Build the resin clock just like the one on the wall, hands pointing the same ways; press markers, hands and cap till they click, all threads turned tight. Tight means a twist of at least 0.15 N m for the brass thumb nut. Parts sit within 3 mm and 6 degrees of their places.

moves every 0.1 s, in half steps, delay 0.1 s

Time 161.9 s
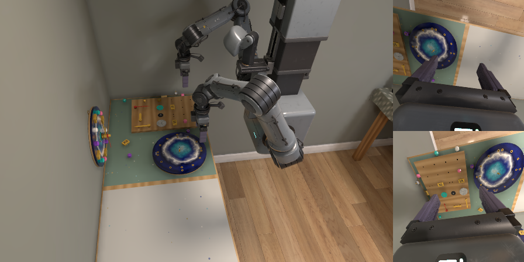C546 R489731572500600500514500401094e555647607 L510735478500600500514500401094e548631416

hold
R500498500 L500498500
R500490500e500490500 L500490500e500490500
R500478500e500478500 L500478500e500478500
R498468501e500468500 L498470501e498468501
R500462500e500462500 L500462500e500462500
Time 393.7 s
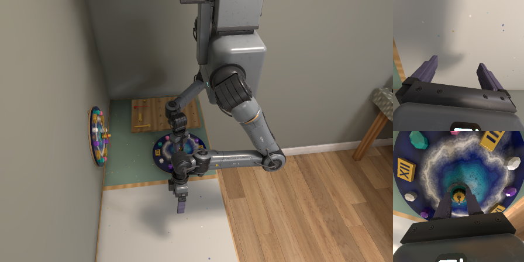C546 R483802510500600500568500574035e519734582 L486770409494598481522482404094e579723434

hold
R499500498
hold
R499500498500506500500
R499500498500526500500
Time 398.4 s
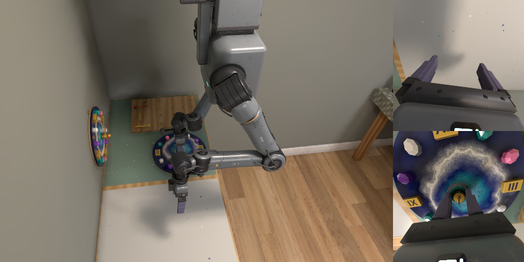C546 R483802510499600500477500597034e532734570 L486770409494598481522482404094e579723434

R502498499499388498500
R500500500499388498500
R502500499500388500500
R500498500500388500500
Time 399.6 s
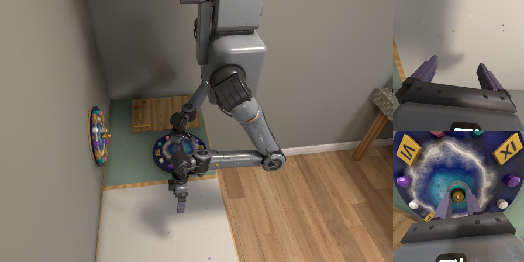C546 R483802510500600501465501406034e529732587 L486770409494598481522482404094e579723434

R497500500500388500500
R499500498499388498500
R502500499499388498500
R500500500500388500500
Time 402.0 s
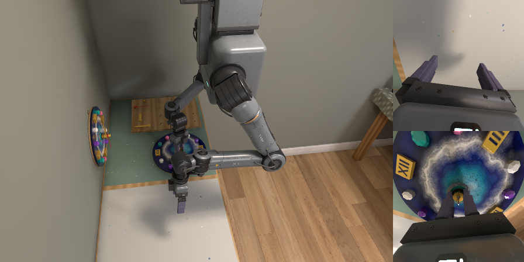C546 R484802510500600501566500575025e518734581 L486770409494598481522482404094e579723434

R499500498498540501493
R499500498500570500504
R499500498500596500500
R499500498500610500500
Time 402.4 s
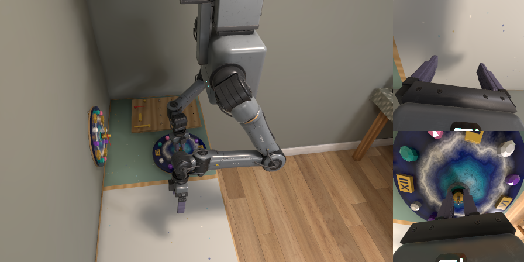C546 R484802510500600501590500544025e521734583 L486770409494598481522482404094e579723434

R499500498500614500500
R499500498498614501500
R499500498498614501500
R499500498500614500500
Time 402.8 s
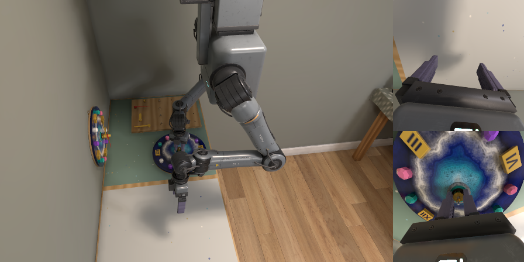C546 R484802510500600501592500460025e526733585 L486770409494598481522482404094e579723434

R499500498500614500500
R499500498498614501500
R499500498498614501500
R499500498500614500500
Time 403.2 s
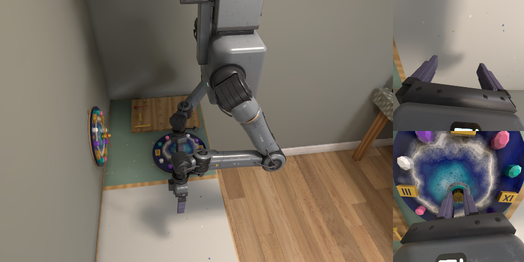C546 R484802510500600500529500404025e529732587 L486770409494598481522482404094e579723434

R499500498500616500500
R499500498500616500500
R499500498500614500500
R499500498500614500500
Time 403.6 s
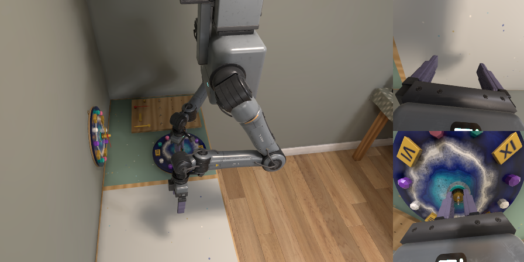C546 R484802510501600500444500417025e530732586 L486770409494598481522482404094e579723434

R499500498500614500500
R499500498500614500500
R499500498500614500500
R499500498500602500500e499502486
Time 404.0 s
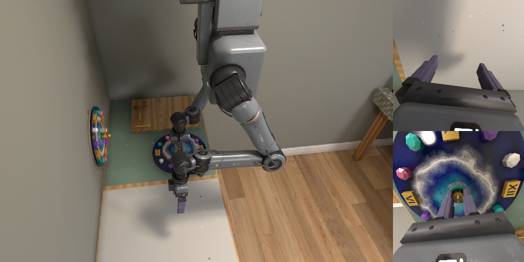C546 R484802510500600500401500489025e530733583 L486770409494598481522482404094e579723434

R499500498500582500500
R499500498500566500500
R499502498500556500500
R499502498500552500500
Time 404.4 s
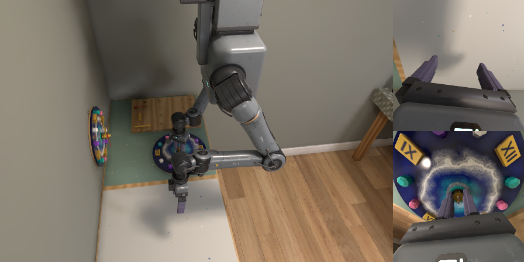C546 R484802510500600500412500547025e530733580 L486770409494598481522482404094e579723434

R499502498500552500500
R499502498500552500500
R499502498500552500500
R500502500500552500500
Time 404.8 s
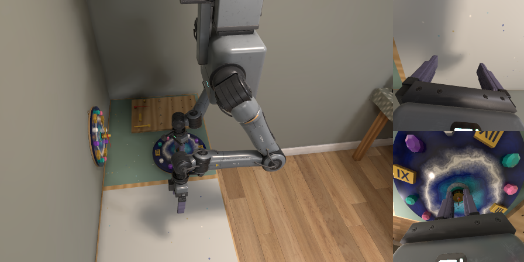C546 R483802510500600500437500578025e530734576 L486770409494598481522482404094e579723434

R503500500500552500500
R503500500500554500500
R503500500500554500500e514498475
R503500500500554500500
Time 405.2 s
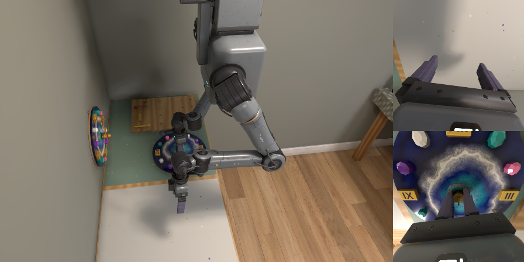C546 R483802510499600500472500596024e532734571 L486770409494598481522482404094e579723434

R502500499499552498500
R502500499499540498500e516498475
R502500499500520500500
hold
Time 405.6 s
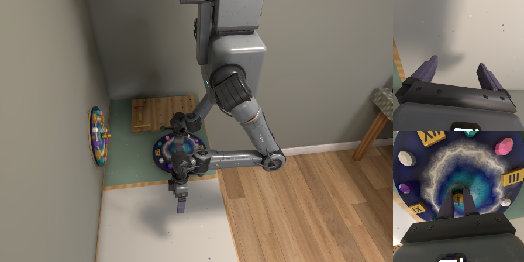C546 R483803510500600500505500600024e536734565 L486770409494598481522482404094e579723434

hold
R503500498500500500517
hold
hold
hold
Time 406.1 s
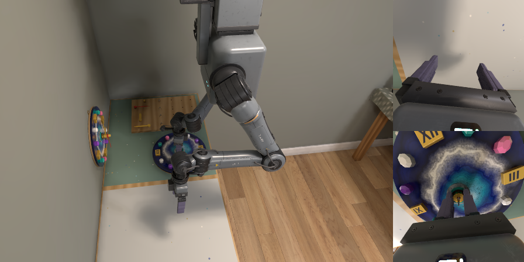C546 R484802510500600500506500600033e536734564 L486770409494598481522482404094e579723434

R498500501
hold
hold
hold
R500500500500476500494
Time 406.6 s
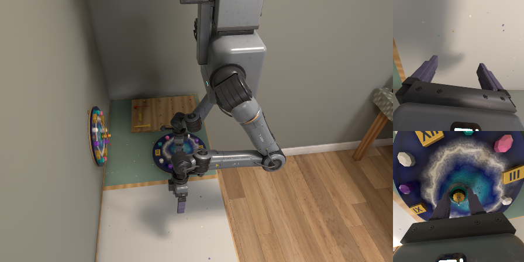C546 R484803510500600500506500600041e536734565 L486770409494598481522482404094e579723434

R500500500500448500500
R498500501500424500500
R500500500500408500500e478500551
R500498500499400498500
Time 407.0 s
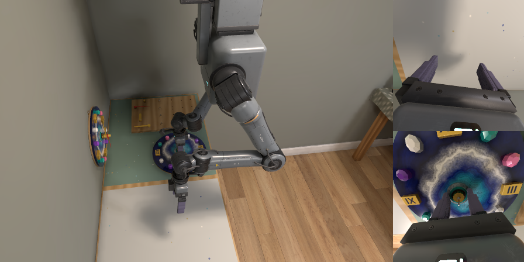C546 R484803510499600500471500596041e532734570 L486770409494598481522482404094e579723434

R500498500499402498500
R500498497497418500500
R502500499500440500493
R503500500500468500500
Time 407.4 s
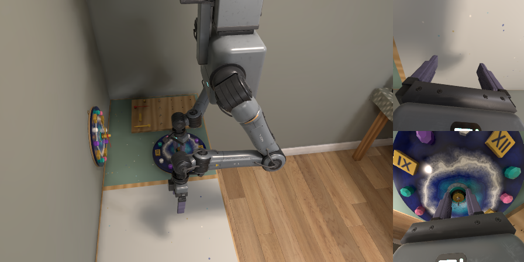C546 R483802510500600500416500554035e530734578 L486770409494598481522482404094e579723434

R500500500498490501493
hold
R500500500500500500493
hold
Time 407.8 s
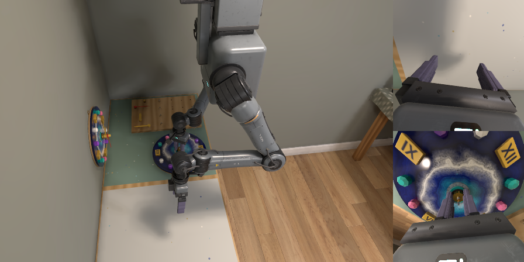C546 R484802510499600500409500541025e530733580 L486770409494598481522482404094e579723434

R500500500500504500493
R500500500500522500500
R500500500499542498500
R500500500499552498500
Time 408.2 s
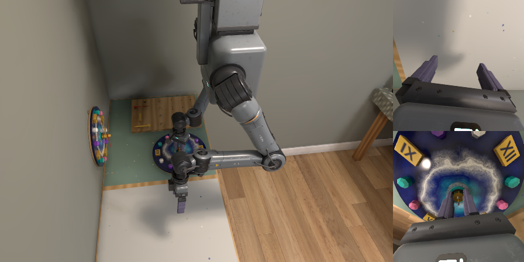C546 R484802510499600500412500547024e530734579 L486770409494598481522482404094e579723434

R499500498500554500500
R499500498500554500500e501502484
R500500500500554500500
R502500499500554500500
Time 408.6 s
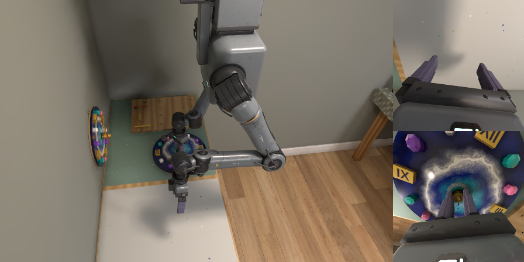C546 R484803510500600500436500577024e530734575 L486770409494598481522482404094e579723434

R502500499500554500500
R502500499500556500500
R500500497500556500500
R500500497500554500500e523496470
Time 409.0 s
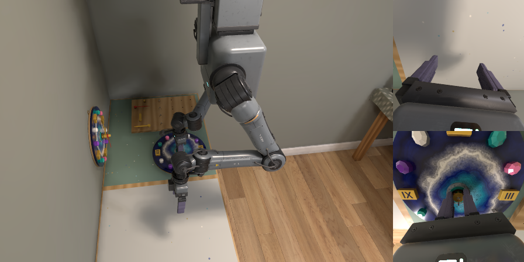C546 R484803510500600500472500596025e532734570 L486770409494598481522482404094e579723434

R500500497500550500500
R499500498500532500500
R499500498
hold
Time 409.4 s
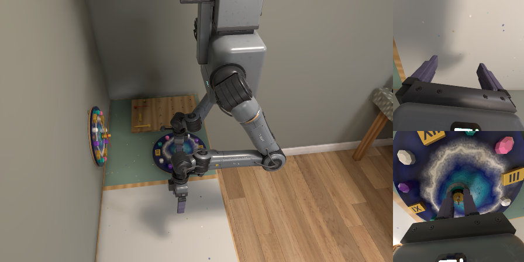C546 R484803510500600500504500600025e536733565 L486770409494598481522482404094e579722434

hold
R499500498500500500516
hold
hold
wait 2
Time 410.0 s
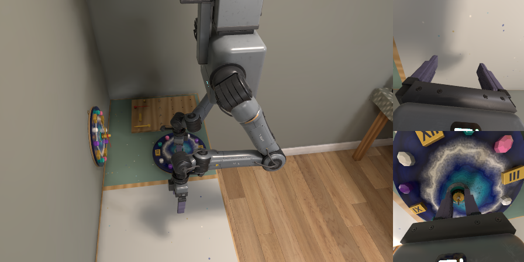C546 R484803510500600500505500600036e536733565 L486770409494598481522482404094e579722434

hold
hold
hold
R500500500500478500494
R500500500500450500500e482506533
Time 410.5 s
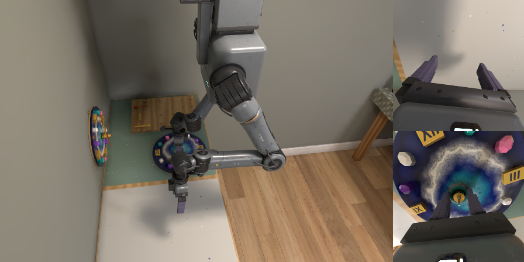C546 R484803510500600500503500600041e536733564 L486770409494598481522482404094e579722434

R498500501500424500500
R500500500500408500500
R500498500498400501500
R503498500499402498500
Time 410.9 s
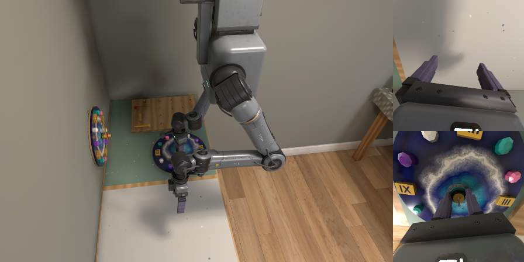C546 R483803510500600500446500584035e531734573 L486770409494598481522482404094e579722434

R503500500499418498500
R499500498498440501492
R502500499500468500500
R500498500500490500500
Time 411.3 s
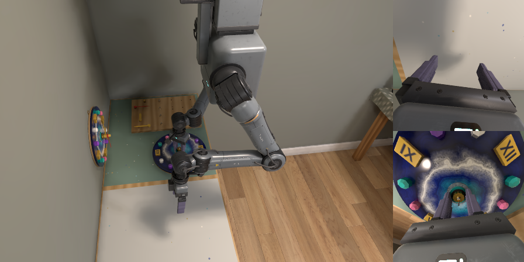C546 R484803510500600500409500542035e530733579 L486770409494598481522482404094e579722434

hold
hold
R500502500500502500492
hold
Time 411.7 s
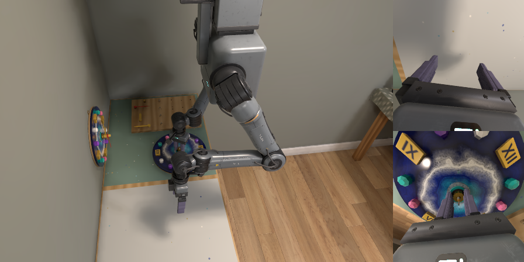C546 R484802510500600500409500541025e530733579 L486770409494598481522482404094e579722434

hold
R500500500500504500500
R500502500500522500492
R500502500500544500500e504502492
R500502500500554500500
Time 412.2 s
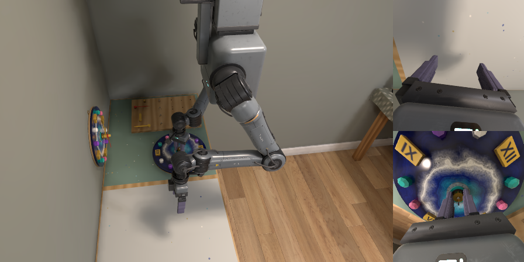C546 R484802510500600500411500546025e530733579 L486770409494598481522482404094e579722434

R500502500500556500500
R500500500500556500500
R500500500500554500500
R502500499500554500500
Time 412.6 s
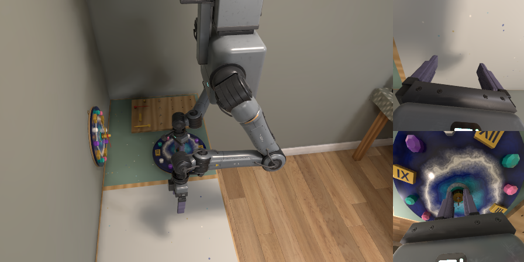C546 R483803510500600500437500577025e531734576 L486770409494598481522482404094e579722434

R502500499500556500500
R500500497500556500500
R500500497500554500500e517500472
R500500497500554500500
